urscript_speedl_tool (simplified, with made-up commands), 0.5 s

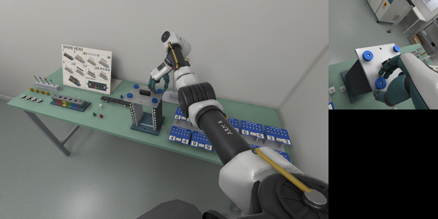R -22 470 598, -1 100 0, -94 -1 -33, 33, tips 16 23 125, 24 71 126, 6 70 125, -10 41 66, -21 39 59. Base. Head -28 45. Camera 713, 0 71 70, 100 0 0

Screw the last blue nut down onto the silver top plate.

speedl(in_tool([0.001, 0.000, 0.000, 0.00, -0.01, 0.05]), a=5)
rq_move(233)
set_thumb([-0.001, 0.009, 0.000])
set_index([0.000, -0.023, -0.002])
set_middle([0.000, -0.019, -0.001])
set_ring([0.000, 0.000, 0.000])
set_little([0.000, 0.000, 0.000])
set_base([0.000, 0.000, 0.000])
set_head([0.00, 0.00])
